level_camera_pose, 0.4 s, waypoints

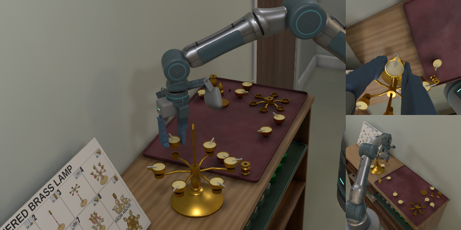R -39 956 1454, -1 100 0, 90 1 43, 40. Base. Camera 1961, -3 51 86, 100 6 0
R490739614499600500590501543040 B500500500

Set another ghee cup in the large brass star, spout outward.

R489738604499600500583501556030
